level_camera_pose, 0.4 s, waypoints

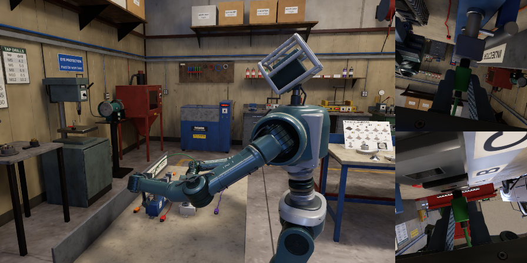R -55 550 1150, -18 41 -90, 98 1 -19, 19. L -203 474 1134, 18 37 91, -98 0 20, 19. Base. Camera 628, 0 20 98, 100 0 0
R486637538482541410598501481019 L449619534518537591402500520019 B500500500

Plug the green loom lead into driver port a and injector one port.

R486641538482541410598501481000 L449623533518538591402500520000
